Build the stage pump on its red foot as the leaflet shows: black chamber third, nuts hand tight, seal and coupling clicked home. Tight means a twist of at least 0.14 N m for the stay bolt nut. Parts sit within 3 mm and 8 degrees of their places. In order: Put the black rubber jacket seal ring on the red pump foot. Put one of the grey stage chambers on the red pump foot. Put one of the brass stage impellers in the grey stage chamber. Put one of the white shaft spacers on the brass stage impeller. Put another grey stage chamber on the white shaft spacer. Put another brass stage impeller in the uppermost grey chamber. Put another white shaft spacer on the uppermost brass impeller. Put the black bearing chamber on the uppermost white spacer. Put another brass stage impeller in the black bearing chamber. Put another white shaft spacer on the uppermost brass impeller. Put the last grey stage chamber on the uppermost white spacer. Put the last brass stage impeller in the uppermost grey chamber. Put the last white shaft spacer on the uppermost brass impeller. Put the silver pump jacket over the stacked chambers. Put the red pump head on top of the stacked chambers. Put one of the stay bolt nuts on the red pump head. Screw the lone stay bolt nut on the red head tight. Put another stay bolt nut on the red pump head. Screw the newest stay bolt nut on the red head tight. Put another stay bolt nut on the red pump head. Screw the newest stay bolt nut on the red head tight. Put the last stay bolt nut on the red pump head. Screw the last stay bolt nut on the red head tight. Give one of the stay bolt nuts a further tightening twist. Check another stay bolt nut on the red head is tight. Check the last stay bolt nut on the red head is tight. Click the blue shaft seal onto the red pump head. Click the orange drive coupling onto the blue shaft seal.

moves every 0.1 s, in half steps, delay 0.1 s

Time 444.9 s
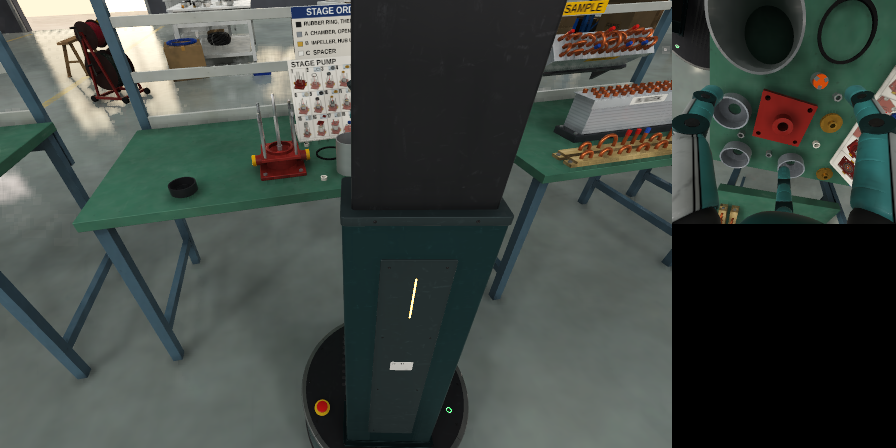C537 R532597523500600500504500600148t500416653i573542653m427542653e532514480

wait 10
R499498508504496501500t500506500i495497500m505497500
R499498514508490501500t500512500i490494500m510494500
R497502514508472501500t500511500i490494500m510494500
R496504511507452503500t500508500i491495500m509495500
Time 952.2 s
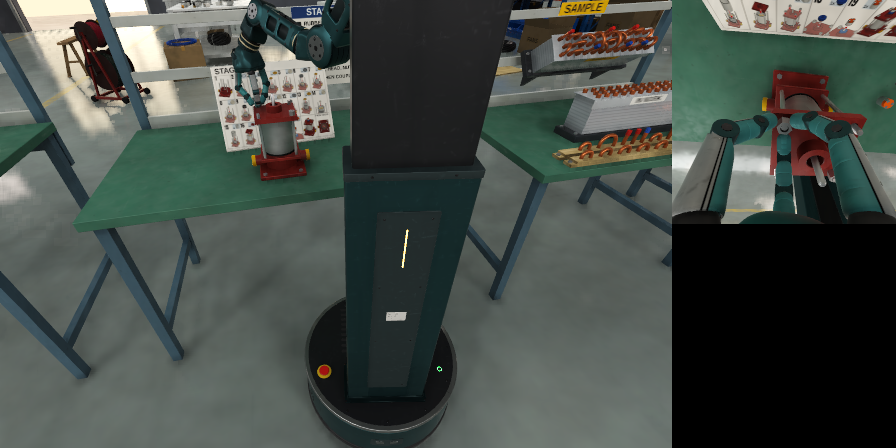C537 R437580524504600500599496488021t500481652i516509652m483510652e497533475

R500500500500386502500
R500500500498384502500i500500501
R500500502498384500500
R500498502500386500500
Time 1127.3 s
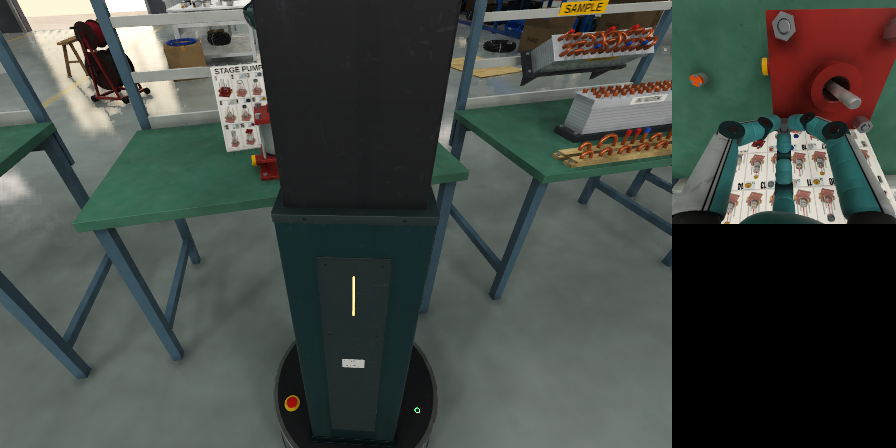C537 R462581529498600502406497534012t500486652i512507652m487508652e476507476

R500500500502492500500t500499500i501501500m499501500
R500500500502486500500t500498500i501501500m498501500
R500500500500456502500t500498500i502501500
R500500500500420500500t500494500i505503500m495503500
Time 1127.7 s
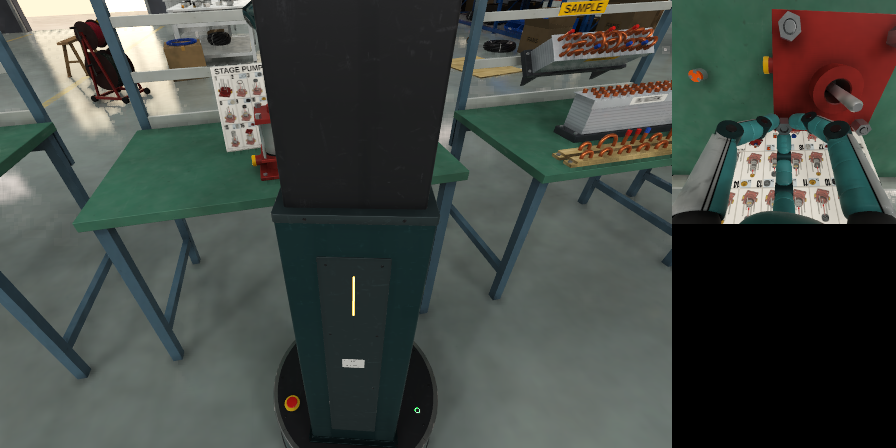C537 R462580529498600503404497527016t500484653i514508652m485509653e476510474

R502500500500396500500m496502500
R502500500500388500500
R502500498502386500500
R500500498502386498500
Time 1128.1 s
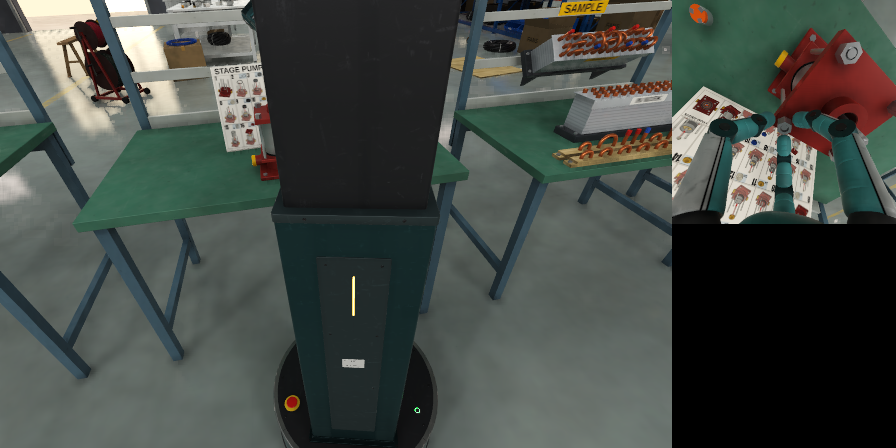C537 R462580529496600500408496461027t500479653i518511652m481511653e480523464

R502500500502386498500
R502500500500386500500
R502502500500386500500
R502500500502392500500
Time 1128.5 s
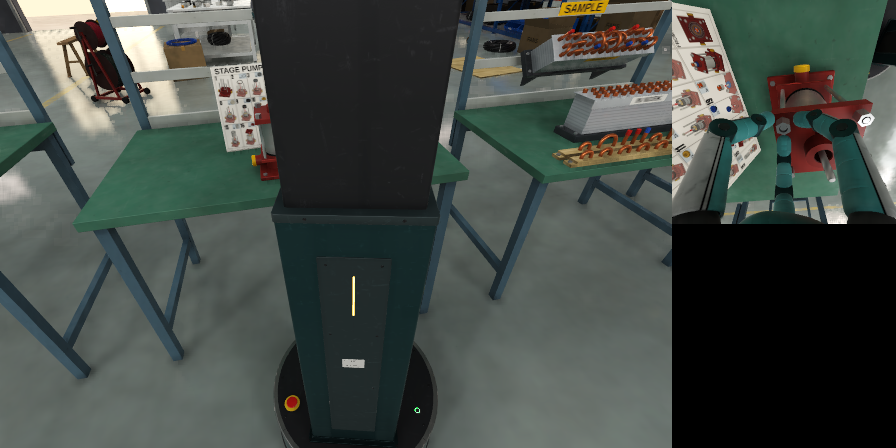C537 R462580529498600497467497406027t500478653i519511652m481511653e487533455

R502500502502432500500
R500500502500474500500
hold
hold
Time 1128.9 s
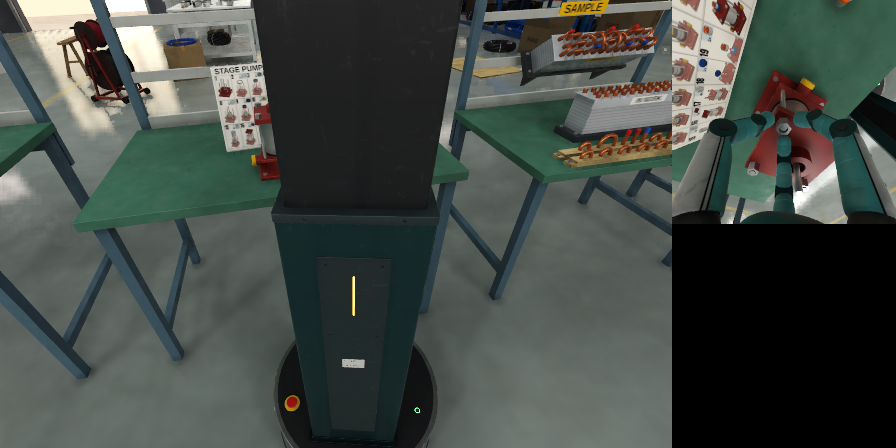C537 R462580529499600497518497402027t500478653i519511652m481511653e491535454

Rt500504500i498499500m503498500
R502500498t500506500i496498500m505497500
Rt500506500i496498500m505497500
Rt500506500i496497500m505497500
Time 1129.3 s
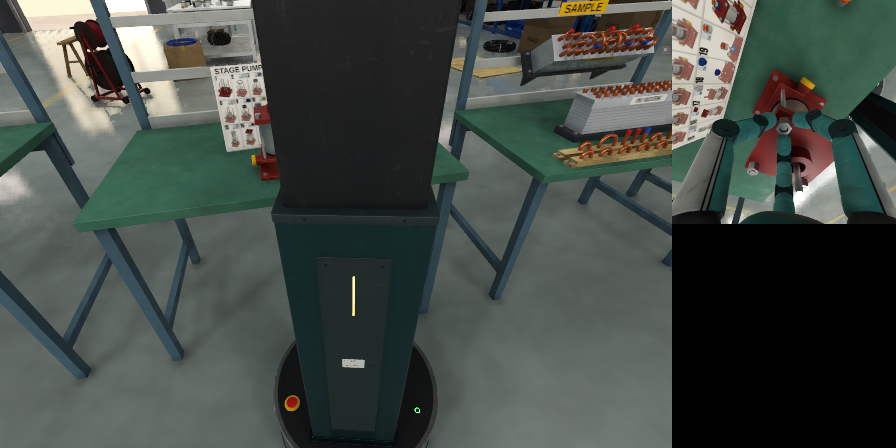C537 R462580529499600497518497402022t500482653i517510653m483510653e491535454

Rt500501499i496497500m505497499
Ri495497500m501499499
Ri495497500
Rt500504499i497498498m505497498
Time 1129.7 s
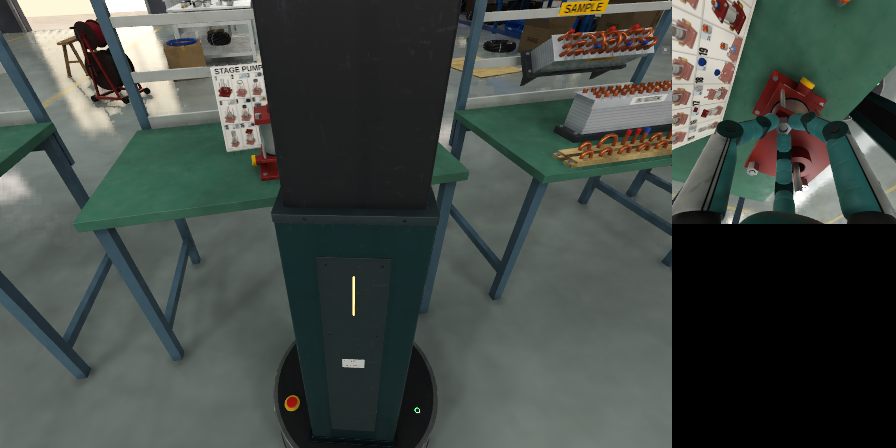C537 R462580529499600497518497402015t500484653i513507653m486508653e491535454

Rt500508497i494496496m510494496
Rt500510496i491495494m512493494
hold
R500500500500502500500
R500500500500508502500
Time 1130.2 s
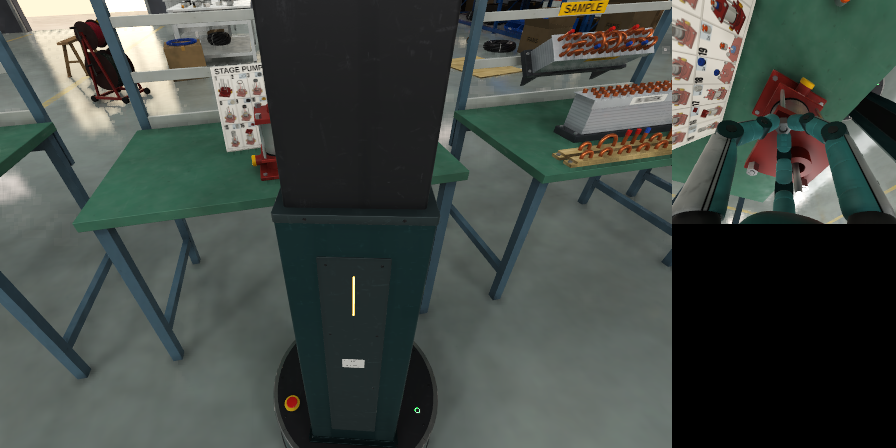C537 R462580529499600497518497402012t500485653i512507652m487507653e491535454

R500500500500524500500
R500500500500546500500
R500500498500576500500
R500500498500600500500
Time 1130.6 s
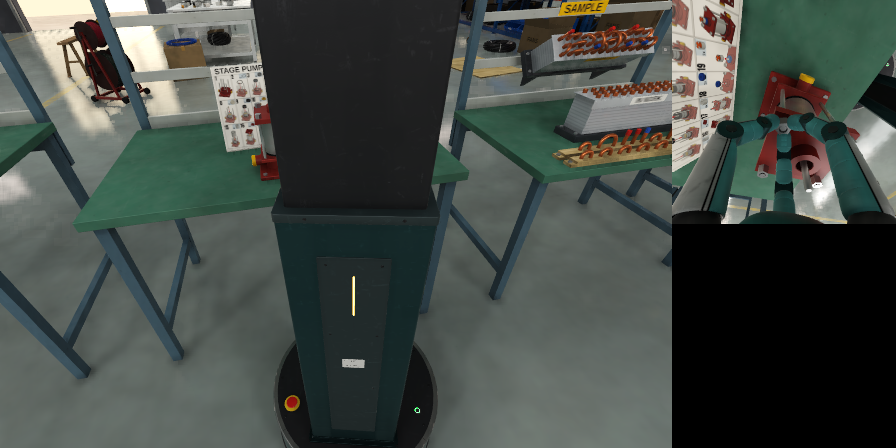C537 R462580529498600497494497400012t500485653i512507652m487507653e490535454

R500500500500612500500
R500500500500614500500t500510495i490494494m513492493
R500500500500614500500t500511495i488493493m514491492
R500500500498616500500m515491491
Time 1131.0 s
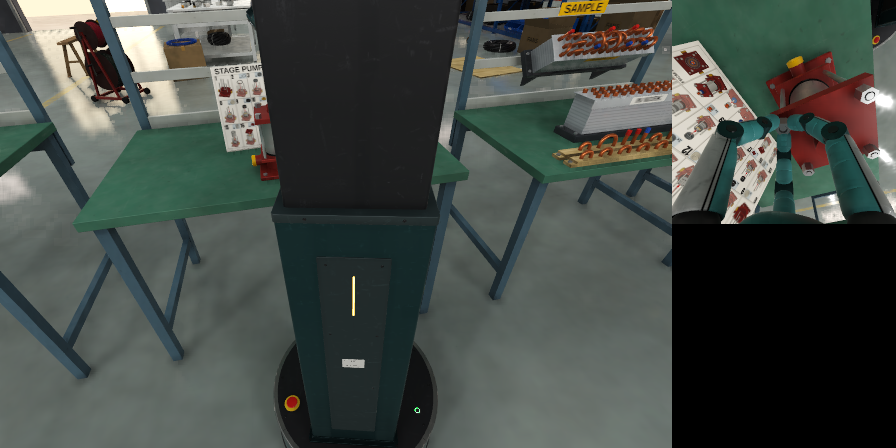C537 R462581529496600500424497435012t500485652i511507652m487507653e483529459

R500500500498616500500t500511495
R500498500498610500500m514491492
R502498500500592500500m514491492
R502498500500568500500
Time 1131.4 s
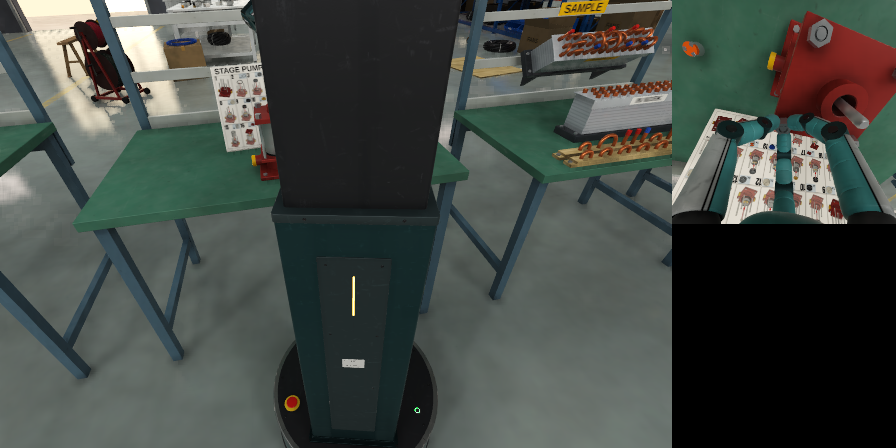C537 R462581529497600502401497511012t500485652i512507652m487507653e477516470

R502498498500536500500
hold
hold
R502498498500496500500t500508496i490494494m511493494
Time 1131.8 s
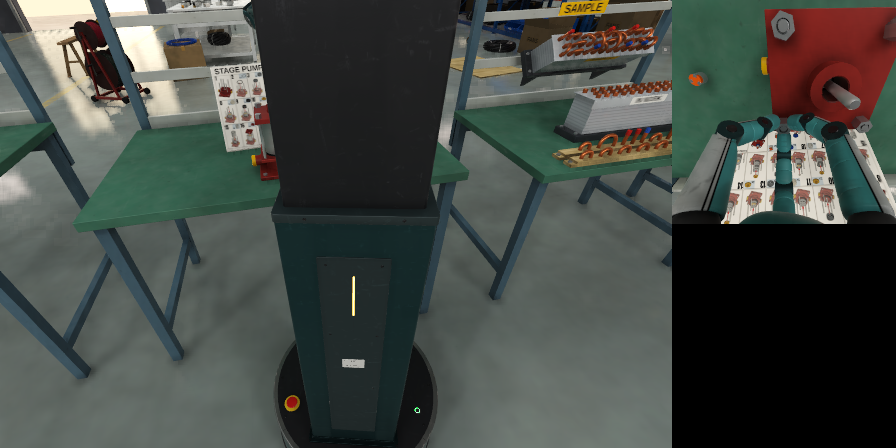C537 R462581529498600503406497533012t500486652i512507652m487507653e476509475

R502498498500494500500t500503499i497498498m504497498
R502500498500492500500t500499500i501500500m499500500
R502500498500486500500t500499500
R500500500500454502500t500498500i501501500m499501500
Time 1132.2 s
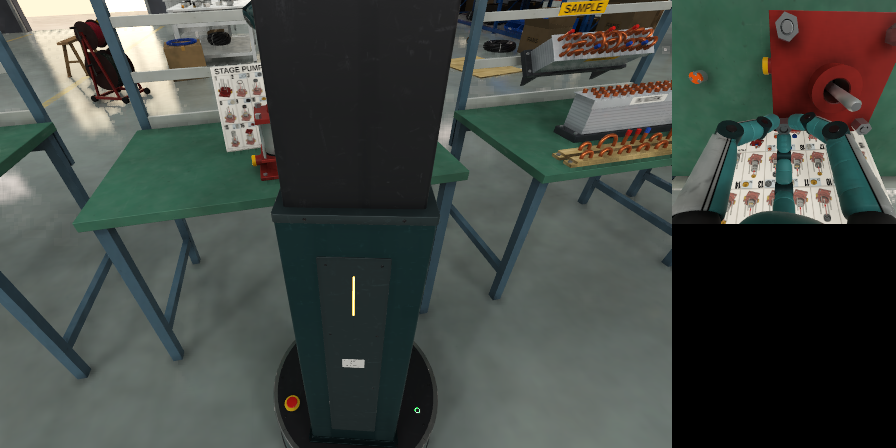C537 R462580528498600503405497530015t500485653i513507653m485508653e476509475

R500500502500418502500t500497500i502501500m499501500
R500500500500396500500t500494500i505503500m495503499
R500500500502388498500i506503500
R502500500502386498500i504502500m497502499
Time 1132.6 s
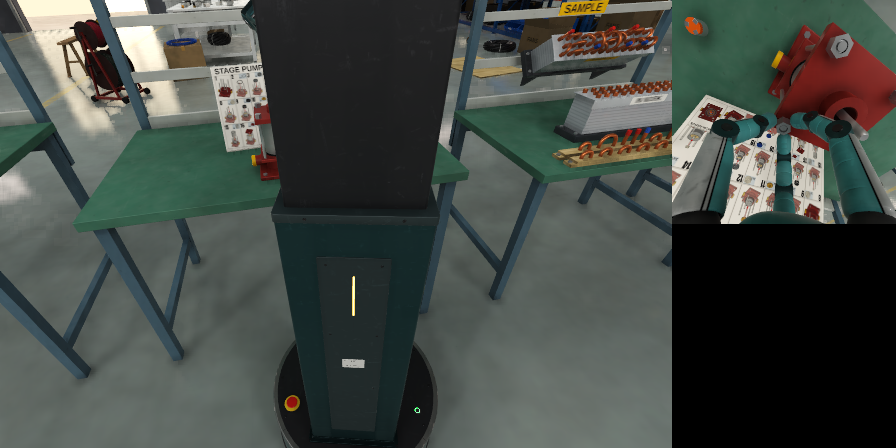C537 R462580529496600500404496471023t500480653i516509653m482510653e479520467

R502500500502386500500
R502500500500384500500
R502502500500386500500
R502502500502386500500
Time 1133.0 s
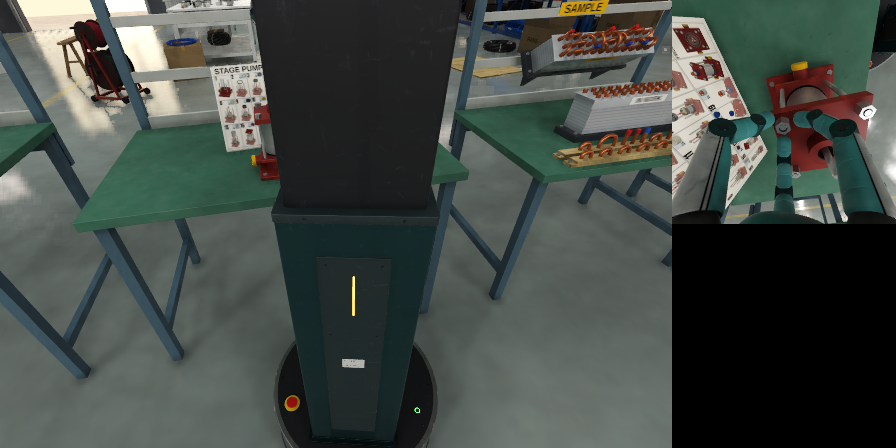C537 R462580529497600497458497409028t500478653i519511653m480511652e485531457

R502500500502394500500
R500498502502432500500
R500500502502474500500
hold
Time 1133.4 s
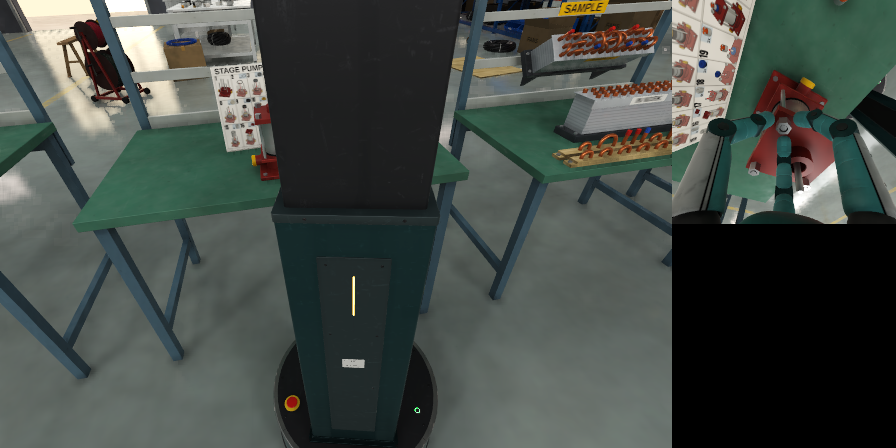C537 R462580529499600497518498402028t500478653i519511653m480511652e491535454

hold
Rt500503500i497498500m502499500
R502500498t500505500i495497500m504498500
R502500498498500500500t500505500
